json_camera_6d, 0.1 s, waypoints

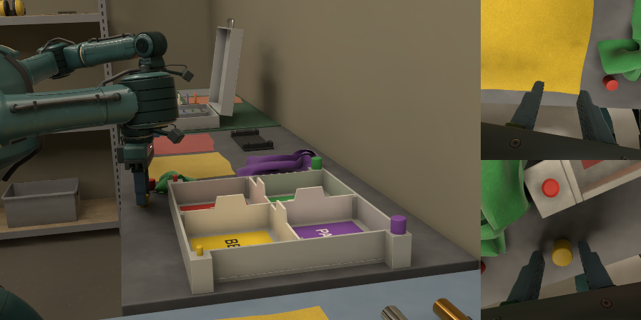R -209 77 1233, 3 97 25, 3 25 -97, 43. L -208 -73 1422, 3 97 25, 2 24 -97, 42. Base. Camera 401, -4 -97 -25
{"right": {"position": [-0.209, 0.077, 1.233], "rotation": [0.999, -0.040, 0.016, 0.026, 0.252, -0.967], "gripper": 0.043}, "left": {"position": [-0.208, -0.073, 1.422], "rotation": [0.999, -0.030, 0.016, 0.023, 0.245, -0.969], "gripper": 0.042}, "base": [0.000, 0.000, 0.000]}

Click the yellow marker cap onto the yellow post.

{"right": {"position": [-0.209, 0.078, 1.233], "rotation": [0.999, -0.039, 0.016, 0.025, 0.252, -0.967], "gripper": 0.000}, "left": {"position": [-0.207, -0.073, 1.422], "rotation": [0.999, -0.030, 0.016, 0.023, 0.245, -0.969], "gripper": 0.042}, "base": [0.000, 0.000, 0.000]}
